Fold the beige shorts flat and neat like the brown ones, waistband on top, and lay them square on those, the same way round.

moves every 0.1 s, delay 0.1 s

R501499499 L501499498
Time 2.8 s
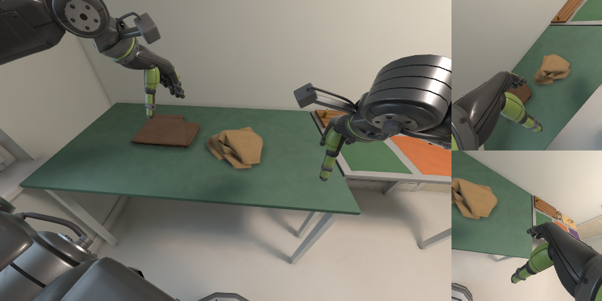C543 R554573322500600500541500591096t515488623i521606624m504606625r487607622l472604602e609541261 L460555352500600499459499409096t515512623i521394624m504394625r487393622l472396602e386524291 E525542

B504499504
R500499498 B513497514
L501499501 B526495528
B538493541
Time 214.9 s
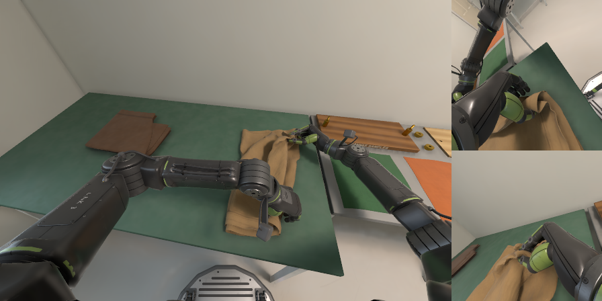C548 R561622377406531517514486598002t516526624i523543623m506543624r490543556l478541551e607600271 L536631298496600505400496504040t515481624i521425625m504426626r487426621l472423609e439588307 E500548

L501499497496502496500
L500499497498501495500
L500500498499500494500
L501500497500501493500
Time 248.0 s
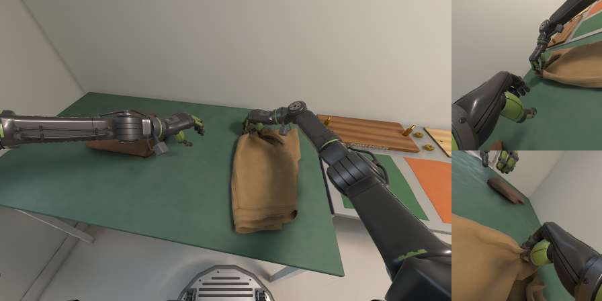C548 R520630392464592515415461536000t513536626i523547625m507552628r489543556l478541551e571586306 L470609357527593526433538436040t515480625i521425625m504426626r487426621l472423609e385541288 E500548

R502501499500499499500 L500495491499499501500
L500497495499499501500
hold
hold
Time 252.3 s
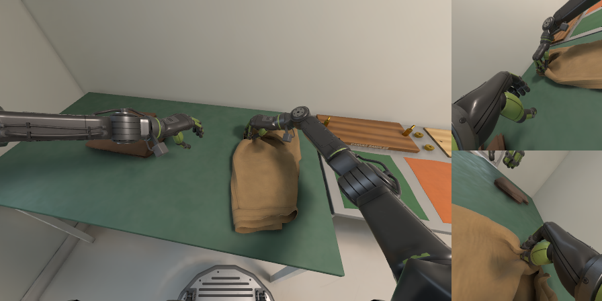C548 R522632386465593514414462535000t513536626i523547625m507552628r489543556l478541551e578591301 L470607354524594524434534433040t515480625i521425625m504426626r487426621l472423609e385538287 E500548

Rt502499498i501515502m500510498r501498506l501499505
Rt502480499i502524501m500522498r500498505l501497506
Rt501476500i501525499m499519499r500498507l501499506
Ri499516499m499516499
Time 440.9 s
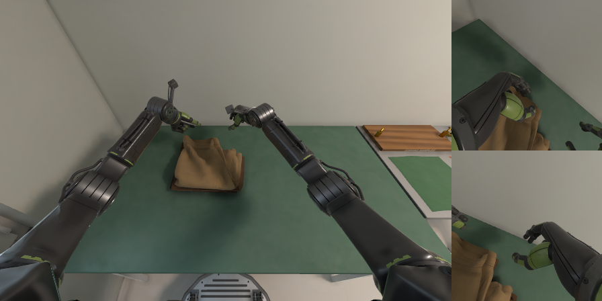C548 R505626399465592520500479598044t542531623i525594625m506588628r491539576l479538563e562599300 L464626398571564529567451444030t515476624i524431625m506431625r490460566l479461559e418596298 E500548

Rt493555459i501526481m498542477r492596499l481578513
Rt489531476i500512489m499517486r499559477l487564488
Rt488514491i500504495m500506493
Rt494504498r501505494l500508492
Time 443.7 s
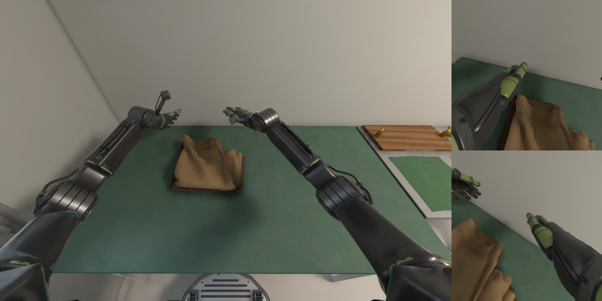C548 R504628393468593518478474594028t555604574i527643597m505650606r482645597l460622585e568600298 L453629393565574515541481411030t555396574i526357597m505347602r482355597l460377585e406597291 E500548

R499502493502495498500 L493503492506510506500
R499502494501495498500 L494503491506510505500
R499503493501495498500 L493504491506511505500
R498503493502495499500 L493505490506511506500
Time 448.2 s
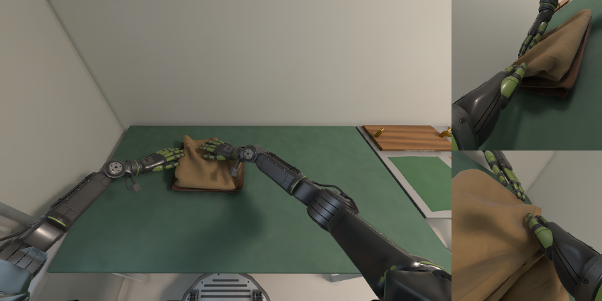C548 R487660373473595518422468553028t555604575i527643597m505650606r482645597l460622585e563608293 L434661358524595522432533434030t555396574i526357597m505347602r482355597l460377585e389606263 E500548

L501504499
L501504499
L501504499
L501505499
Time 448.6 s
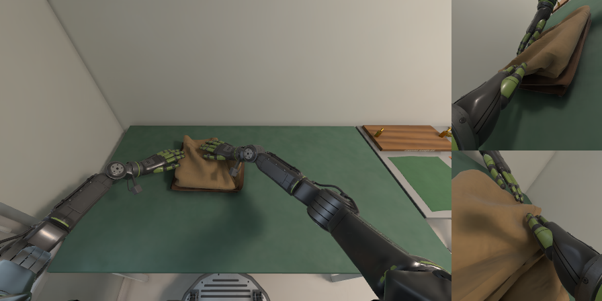C548 R487660373473595518422468553028t555604575i527643597m505650606r482645597l460622585e563608293 L434663359524594523432533434030t555396574i526357597m505347602r482355597l460377585e390607263 E500548

L501505499
L501505499
L501505499
L500505499
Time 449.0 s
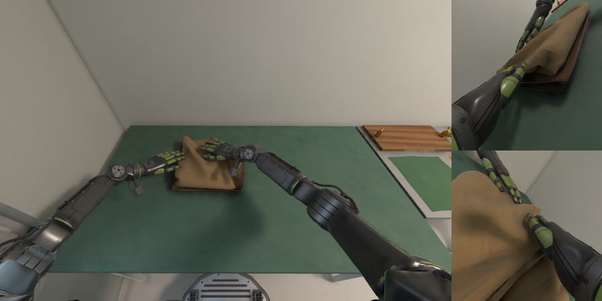C548 R487660373473595518422468553028t555604575i527643597m505650606r482645597l460622585e563608293 L434666359524594523433533434030t555396574i527356597m505347601r482355597l460377585e391609263 E500548

L500505499
L501505499
hold
Li500502502m499501502
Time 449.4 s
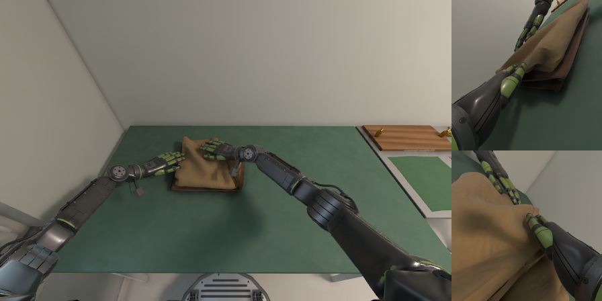C548 R487660373473595518422468553028t555604575i527643597m505650606r482645597l460622585e563608294 L434667359524594523433534434031t555396574i527355595m505345600r482355597l460377585e392610263 E500548

L501499499500500500500t501501501m499502503
L501499499500500501500i499503503
Lm499503503
hold
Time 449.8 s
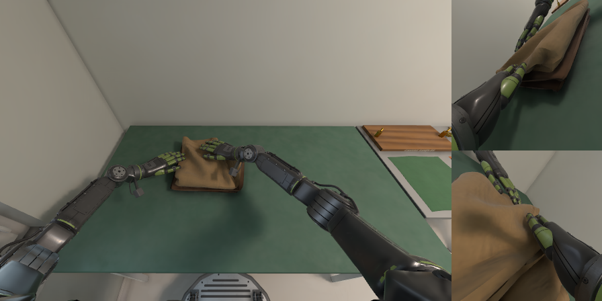C548 R487660373473595518422468553028t555604575i527643597m505650606r482645597l460622585e563608294 L434667359525594524433534434030t555396574i527356596m504346601r482355597l460377585e392610263 E500548

L500500499m500502503
Lt501501501i500502502
hold
Li500502503
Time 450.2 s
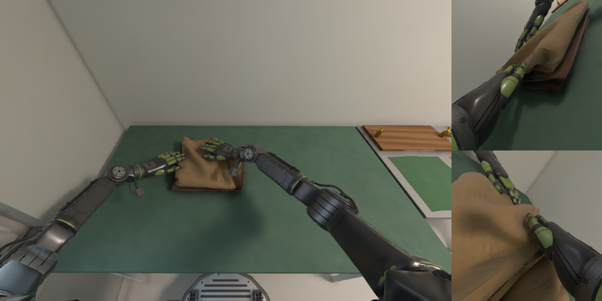C548 R487660373473595518422468553028t555604575i527643597m505650606r482645597l460622585e563608294 L434667359525594524433534434030t555396575i527357596m504346602r482355597l460377585e392610263 E500548

L500501499t502500500
L500502498m500502501
hold
L501503499m499502500
Lm499502501
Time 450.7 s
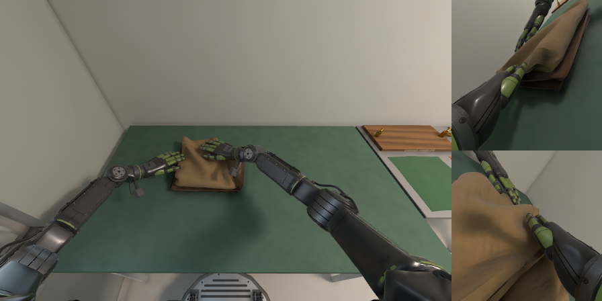C548 R487660373473595518422468553028t555604575i527643597m505650606r482645597l460622585e563608294 L434667359525594524433535434030t556396574i527357597m504347603r482355597l460377585e392610263 E500548

Lm500502500
L500502498498500502500i499502502
L500503498
Lt500501500m500503503
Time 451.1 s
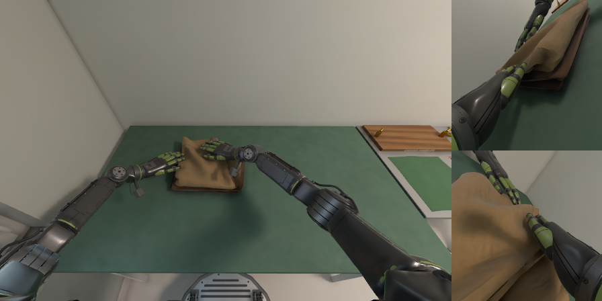C548 R487660373473595518422468553028t555604575i527643597m505651606r482645597l460622585e563608294 L434668359525594524433534434030t556396574i527356596m504346600r482355597l460377585e393610263 E500548

Lm500504504
Lm500504505
Lt501500500m500504506
Lt499499501i499503504
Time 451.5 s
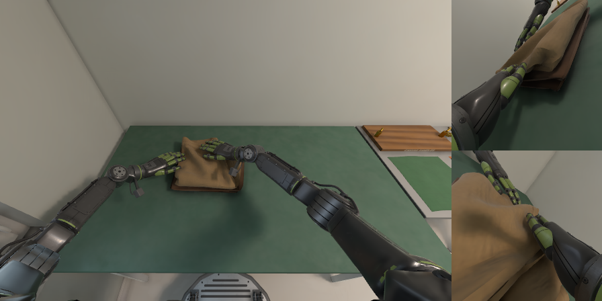C548 R487660373473595518422468553028t555604575i527643597m505651606r482645597l460622585e563608294 L434668359525594523433534434031t555397574i527356596m504346600r482355597l460377585e393610263 E500548

R501501499 Lm501503504
R501504499 L500503498m501503504
R501505499
R501505499 Lt500501500
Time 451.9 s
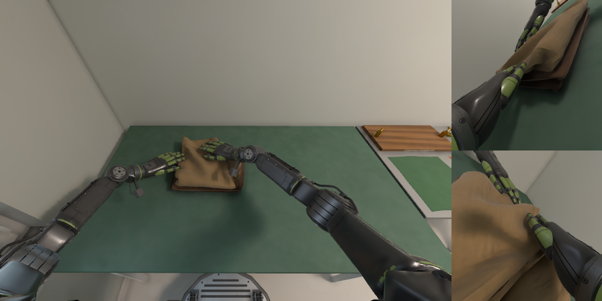C548 R487661373473595518422467553028t555604575i527643597m505651606r482645597l460622585e563608294 L434668359525594524433534434030t555396574i527356596m504346601r482355597l460377585e393610263 E500548

R501505499 L500503499i499504504
R501504499 Lm501504505
R501504499 L500504498
R501505500 Lt499500501m500505505
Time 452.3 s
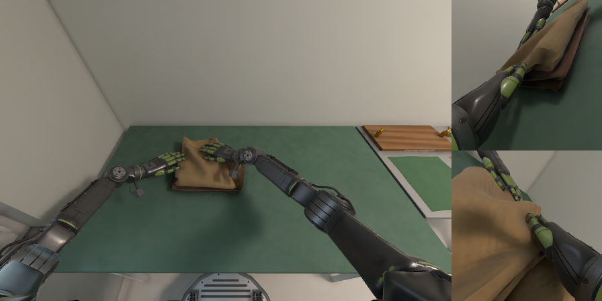C548 R487664373473595518422467553028t555604574i527643597m505651606r482645597l460623585e561609293 L434668359525594524433534434031t555396574i527356596m504346601r482355597l460377585e393610263 E500548

R500505499m500503496 L500503498t497499501m500504504
R500505499m499503495 Lt496499501m500505505
R501506499m499503495 Lt498499500i499504505
R501498499m499503495 L500504499m501505505
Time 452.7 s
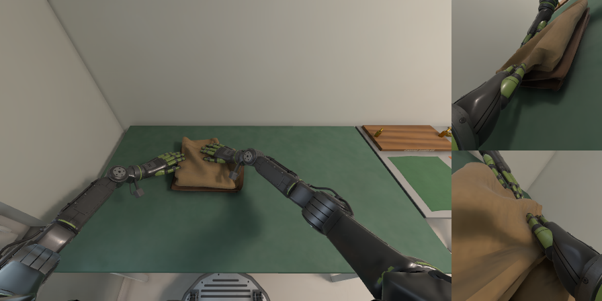C548 R487666374473594519422467553029t555604574i527643597m505652604r482645597l460623585e560609293 L434668359525594524433534434030t552396575i526356596m504346601r482355597l460377585e393610263 E500548

Rm499503495
Rm500503495 Lt499500500
Rm500503494 Li500504504
Rm500503493
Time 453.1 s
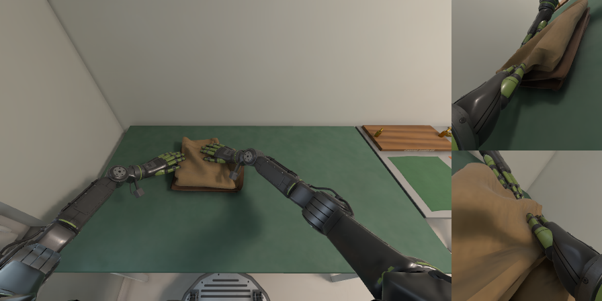C548 R487666373473594518422467553030t555604574i527644597m504654602r482645597l460623585e560609293 L434668359525594524433535434029t552395574i526356597m504346601r482355597l460377585e393610263 E500548

Rm500504492 Lm501505506
Rm500500498
Rm500498504 Lt499500500
Rm500495508 Lm500505506
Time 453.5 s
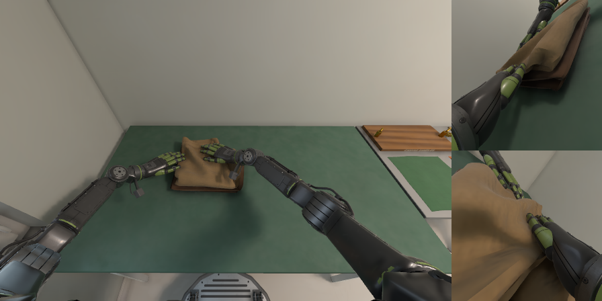C548 R487666373473594518422467553031t555604574i527644597m504657596r482645597l460623585e560609293 L434668359525594524433535434029t552395574i527356597m505346601r482355597l460377585e393610263 E500548

Rm500497504
R501500499 Lt498499500
Lm500506506
R501501499
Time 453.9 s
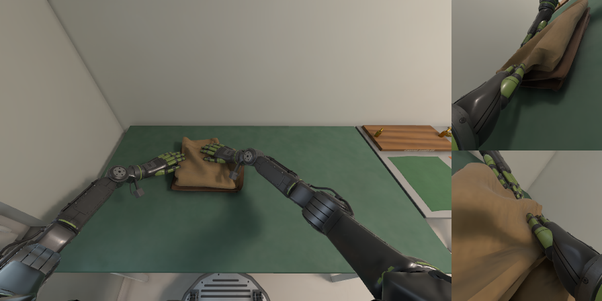C548 R487666373473594518422467553030t555604574i527644597m504653601r482645597l460623585e560609293 L434668359525594524433535434029t551395574i527356597m505346602r482355597l460377585e393610263 E500548

R502501500 Lt501500500
R504500500
R506499499m500500501 Lt501501501i500504505
R508500499
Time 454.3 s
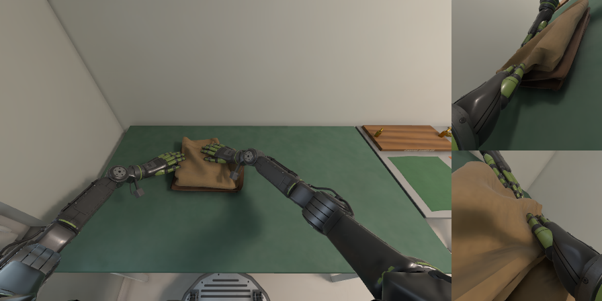C548 R488666374473594518422467553030t555604574i527644596m504654601r482645597l460623585e560609293 L434668359525594524433535434028t551395574i527356597m504347602r482355597l460377585e393610263 E500548

R509500499
R509500500t501500500
R509500500m500499501
R510499500
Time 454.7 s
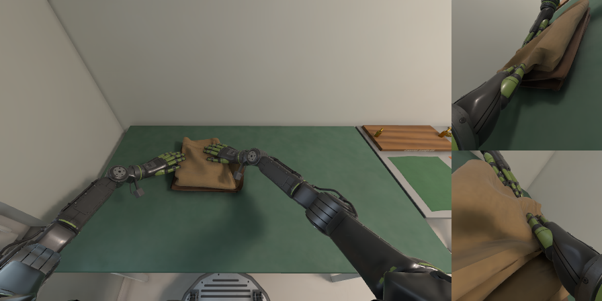C548 R491666374473594518422467553030t556604574i527644596m504654601r482645597l460623585e562610292 L434668359525594524433535434029t551395575i527357597m505347602r482355597l460377585e393610263 E500548

R510499500i500499502 Li499505504
R509500499t499501500m500499501
R509500499i500498502
R509500500i500499500
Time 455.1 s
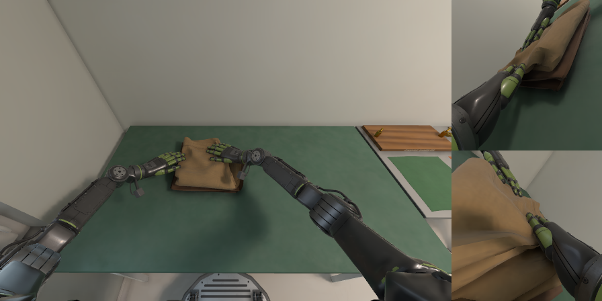C548 R495666374473594519422467553030t556604574i527644596m504654602r482645597l460623585e565610292 L434668359525594524433535434029t551395575i527357597m505347602r482355597l460377585e393610263 E500548

R509500499t501500500i500499501m500499501 Lt500500499i499504504
R510500499t500500501i500498502 Li500503504
R510499500t500500501r500499501 Lt499500500
R509499500t499500500 Lt498499500
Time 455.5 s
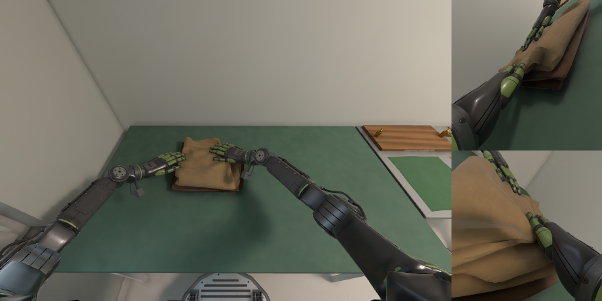C548 R498666374473594518422467553030t556604574i527644596m504653602r483645597l460623585e567610291 L434668359525594524433535434029t551395574i527357597m504347602r482355597l460377585e393610263 E500548

R508500500t501500500r499499501
R507500500t497501500i499498502
R506499499t496501500 Lt500500501
R504499499t499500500 Lt501501501
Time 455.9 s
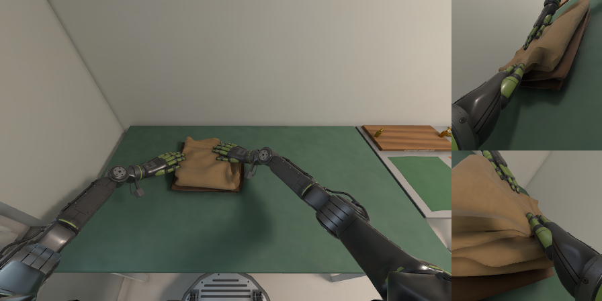C548 R501666374473594519422467553029t555604574i527643596m504653602r483645597l460623585e569610290 L434668359525594524433535434028t550394574i527357597m504347602r482355597l460377585e393610263 E500548

hold
Rt502499501r499499501
hold
Ri500499502
R501500499t501500500
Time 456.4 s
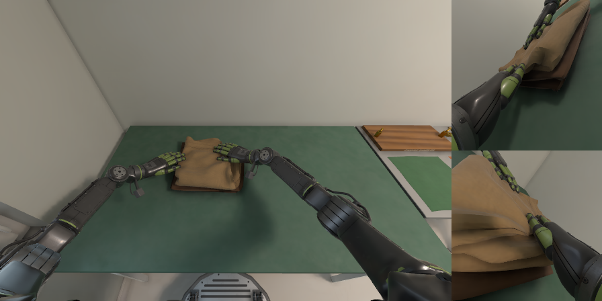C548 R502666374473594518422467553029t556604575i526643597m504653602r482645597l460623585e569610290 L434668359525594524433535434029t551395574i527357597m504347602r482355597l460377585e393610263 E500548

R501501499 Lm499505506
R501502500 Li500503503
R501502500t502499500
R501502499t501500500 Lm500506506
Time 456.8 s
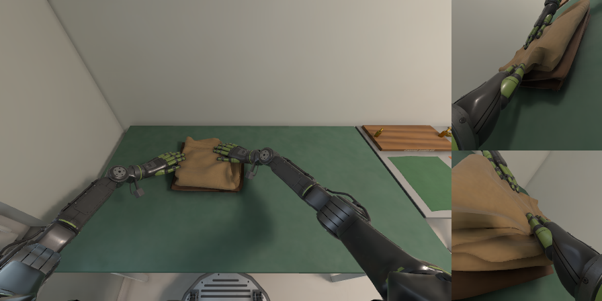C548 R502666374473594519422467553030t556604574i526644597m504653602r482645597l460623585e569610290 L434668359525594524433535434029t551395574i527357597m504346602r482355597l460377585e393610263 E500548

Rt499500500r500499502
R501502499i500498503 Li500503504
Rt500501500
R501502499i501497503
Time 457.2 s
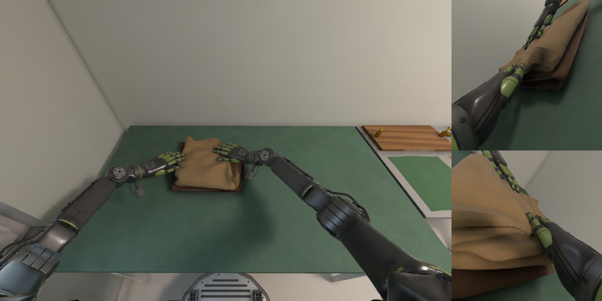C548 R502666374472594519422466553030t557603574i527644596m504654602r482645597l460623585e569610290 L434668359525594524433535434029t551395574i527356597m504347602r482355597l460377585e393610263 E500548

hold
Rt499500500
hold
R501503499t498500501i500497503
L500498499500500500500
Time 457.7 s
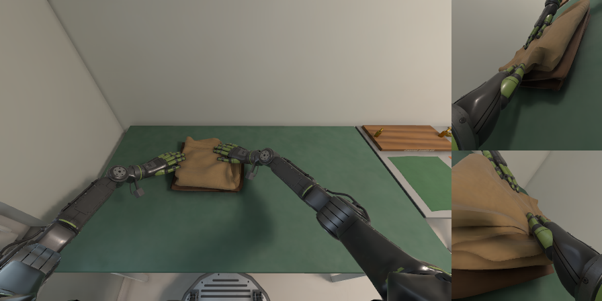C548 R502666374472594519422466553030t556604574i527644596m505653602r482645597l460623585e569610290 L434668359525594524433535434029t551395574i527356597m504347602r482355597l460377585e393610263 E500548

L500496498499500501500
Rr499498502 L500493498498500503500t501500500
R502503498i500496504 L500486498t503500500i500502501
L501481499t504501500i500501500m500502502
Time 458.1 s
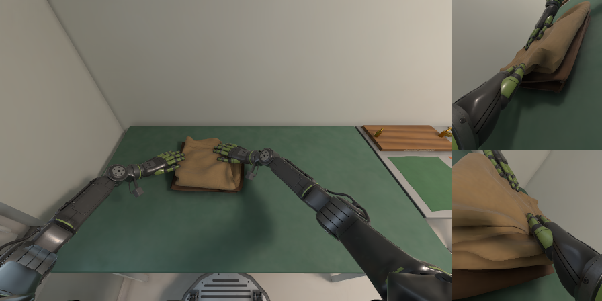C548 R502666374472594519422466552030t555604574i527644596m505654602r482645597l460623585e569611290 L434665359524594524433534434026t552395574i526359600m504350606r482355597l460377585e392609263 E500548

Rm499499502 L501481501i500498498m500499499
L504484504i500497497m500496496
R502504499 L508487510499500501500m500496495
Rt500500501r500498503 L513489517m500497497
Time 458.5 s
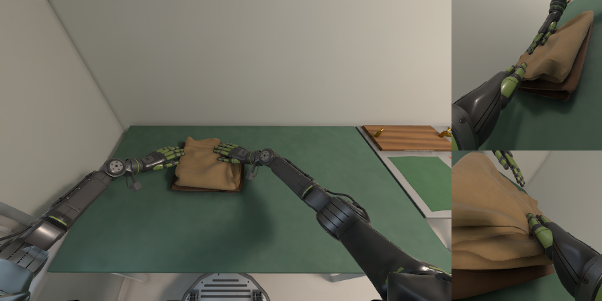C548 R502667374472594519422466553030t555604574i527644596m504654602r482645597l460623585e569611290 L435659360523594523432533434028t555396574i526357598m504349604r482355597l460377585e389606263 E500548

L517492523
Rm499498501r500497503 L519494526499500501500
Rt500500499i500496505r500497502 L517494525
Rt501500500m499499500 L514495520
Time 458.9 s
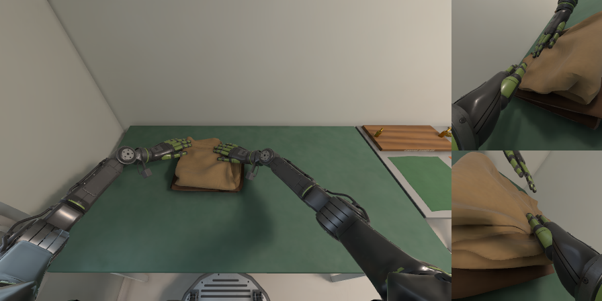C548 R502667374472594519422466552030t555604575i527643596m504654602r482645598l460623585e569611289 L442656371522595521432531433030t555396574i526357597m504347602r482355597l460377585e395606273 E500548

Rt500500499m500499501 L509498511
Rt500500501 L504502504
L501510501
L501517500500500500500
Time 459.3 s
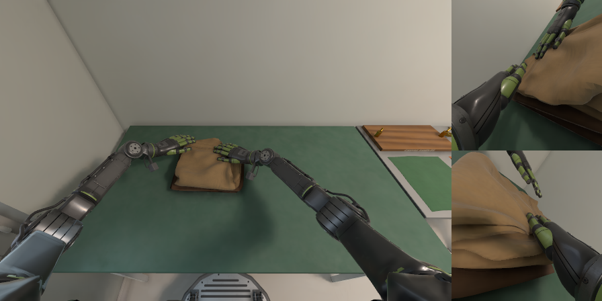C548 R502667374472594519422466552030t556604574i527644597m504654601r483644597l460623585e569611289 L445656375522595522432531434030t555396574i526357597m504347602r482355597l460377585e400606279 E500548

R502504498r499498502 L501522499
L500522499
Rm500498502 L501518499
L500513499
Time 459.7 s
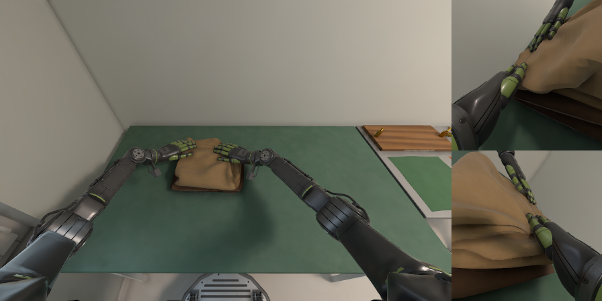C548 R502667374472594519422466552030t556604575i527644596m504654601r482645597l460623585e569611289 L445666375522595521432531433030t555396574i526357597m504347602r482355597l460377585e404609279 E500548

L500506499
Rm501499502r500499503
L501502499m500502502
Rt499500500i499496505 Lm500503503r500501502
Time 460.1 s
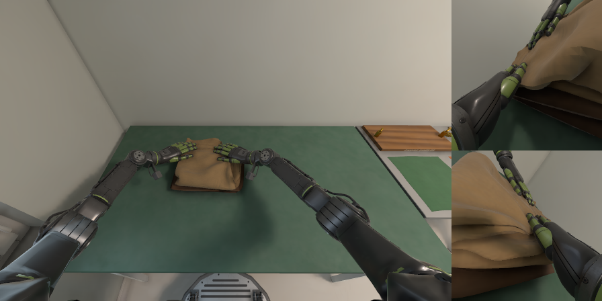C548 R502667374472594519422466552030t556604575i527644596m504654601r482646597l460623585e569611290 L445668376523595522432532434031t555396574i527356596m504345600r482354596l460377585e406610280 E500548

R501505498r499499501 Lt501500500
Rm500498502r499500499 Lr500502502
R501504498t501500500i499495505 Li501500501m500503504r500501500
Lm500504504r500501501
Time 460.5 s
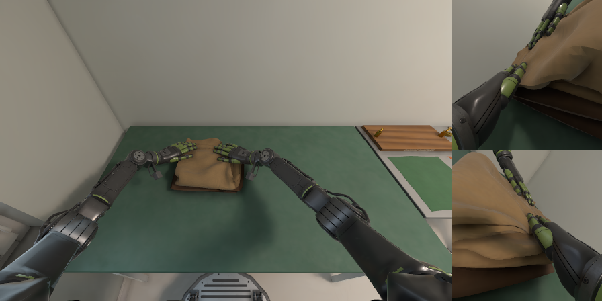C548 R502667374471594520422465552029t555604574i527644597m504653602r482645598l460623585e569611290 L445668376523595523432532434031t556396574i527356596m504345600r482354597l460377585e406610280 E500548

Rr500500499 Lt501500500r500502502
Li500500499m500504504
Rt501499500 Lt499500500m500504505
Rm501499502r500500498 Lt499500500i500499498m500504505r500502502
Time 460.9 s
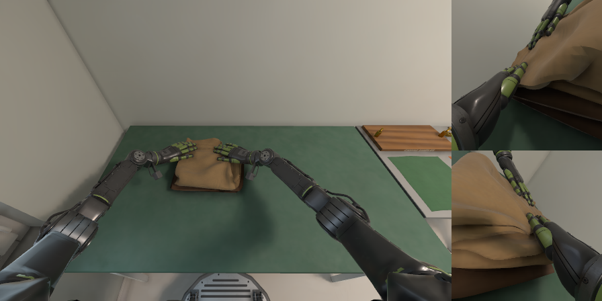C548 R502666374471594520422465552029t556604574i527643597m504653602r482644599l460623585e569611289 L445668376523595523432532434030t557396574i527357597m504346600r482355597l460377585e406610280 E500548

Rr500500498 L500502498i500499498
Rr499501497 Lm500504505r500502502
Rt500501500i500496504r499502496 L499502498i500499497
Rm500499501r499503494 L498502498
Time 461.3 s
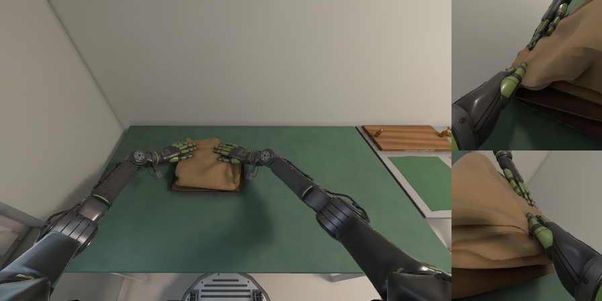C548 R502666374471594520422465553030t556603574i527643597m505653602r482644598l460623585e569611290 L445668376523595523432532434030t556396574i527357598m504346601r482355597l460377585e406610280 E500548

Rm500499500r499504493 L496502499i500499496m500505505
Rm500499500r499504491 L494502499
Rt500499501m500499500r499505490 L492501499i500498495m500505505r500501502
Rm500498500r500501496 L490501499i499500500
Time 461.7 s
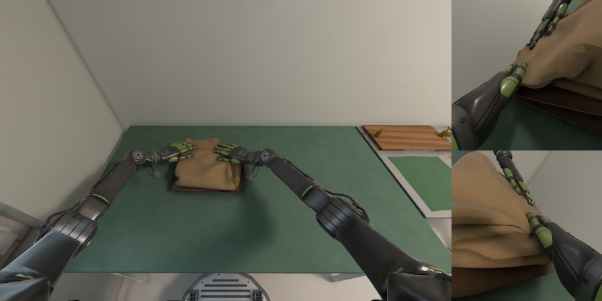C548 R502667374471594520422465553029t556604574i527643597m505653603r482648592l460623585e569611289 L443668376523595522432532434030t556396574i527357595m505346601r483355597l460377585e406610280 E500548

Rm500498499r500498503 L489501500i500500501m499505505
Ri500496505m500499498r501497506 L489501500i500500502m498505505r499502502
Rr500497505 L489501500i500501502
Rt499500500m500497502r500498504 L489501500m497504505r498502502
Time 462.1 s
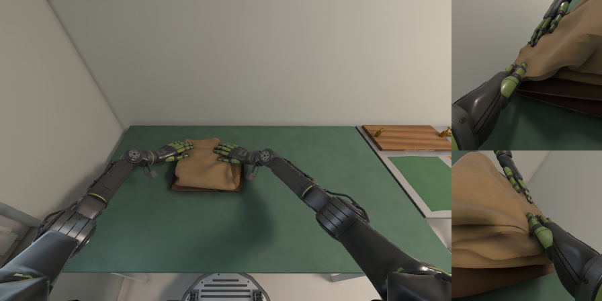C548 R502667374472594519422466553030t555604574i527644596m505653600r482648593l460623585e569611289 L440667376523595522431532435031t556396574i527355595m506347602r483355598l460377585e406609280 E500548

R501504498t498500500m499498502r500497505 L489501500m497504505
Rt497501500m499499502r501497505 L489501500
Rt496501501m499499502r501496504 L489500500m496505505
Rt496501501m500498504r500497503 L489500500
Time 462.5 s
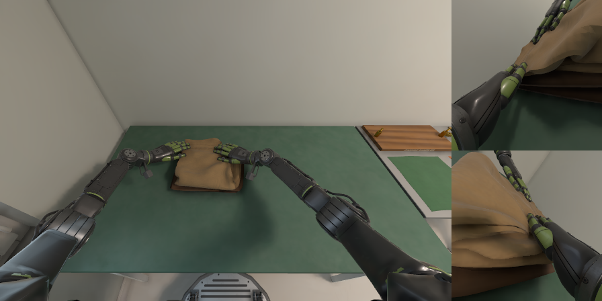C548 R502667374471594519422466553029t553604574i527644596m504653600r482646596l460623585e569611290 L436667376523595522431532434030t556396574i527357597m505347602r482356598l460377585e405608281 E500548

Rt498500501i500495506m500497505r500497503 L490501500r499501501
L491500500m497504505r500499499
Rm500499502 L492500500
Rt499500500i500495505 L492500500r501499498
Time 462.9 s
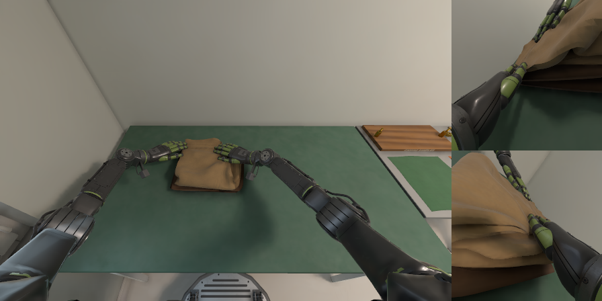C548 R502667374471594520422465552028t551605575i526644597m504652603r483645597l460623585e569611289 L433667377523595522431532434030t556396574i527357596m505346602r481356599l460377585e405608281 E500548

Rt499501500i500495504 Lm497505505r501499499
Ri500496504m500499501 L497501499
Ri501495504
Rt500500499m500499501 L499501499499500501500m500503502
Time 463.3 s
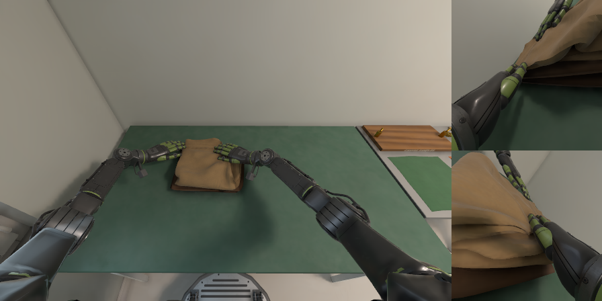C548 R502667374471594520422465552028t551605575i526644597m504653602r483645597l460623585e569611289 L431667377523595522432531434029t556396574i527357596m502349604r482355597l460377585e405607282 E500548

Rt501499500 Lm501502501
Lm501501501
Ri500495506r499497503 Lm502501501
Rt499500500 Li500501502m502501501
Ri500496506 Lm502500501
